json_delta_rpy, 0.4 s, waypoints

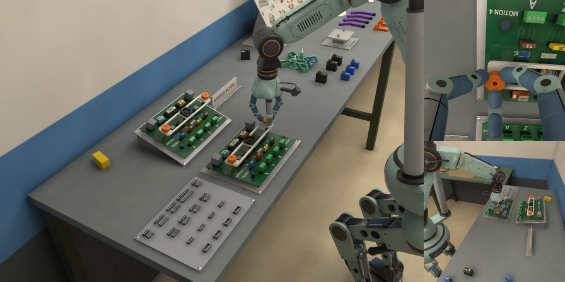R 286 388 70, -1 0 -100, 15 99 0, 17, tips 0 -16 146, 16 7 146, -13 9 145. Base. Camera -500 1229 820, 64 -50 -59, -65 -76 -6

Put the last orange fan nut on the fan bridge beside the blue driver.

{"arm": {"position": {"x": 1.5, "y": 1.3, "z": -0.1}, "rotation": {"roll": 0.1, "pitch": 0.1, "yaw": -56.0}, "grip": 0.02, "thumb": {"thumb_x": 0.0, "thumb_y": 23.7, "thumb_z": -13.6}, "index": {"index_x": -33.4, "index_y": -13.0, "index_z": -23.8}, "middle": {"middle_x": 26.3, "middle_y": -18.2, "middle_z": -20.9}}, "base": {"forward": 0.0, "left": 0.1, "turn_left": 0.0}}
